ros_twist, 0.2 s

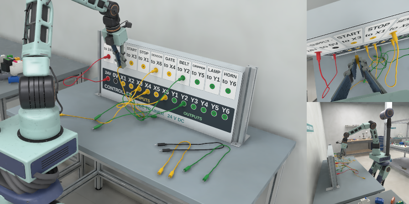R 618 97 252, 34 -1 -94, -5 -100 -1, 11. Base. Camera -715 -863 796, 79 46 -41, 52 -85 6

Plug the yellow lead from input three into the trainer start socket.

twist: {linear: {x: 0.084, y: -0.006, z: 0.009}, angular: {x: 0.00, y: -0.01, z: -0.05}}
gripper: {position: 0.000}
cmd_vel: {linear: {x: 0.000, y: 0.000}, angular: {z: 0.00}}
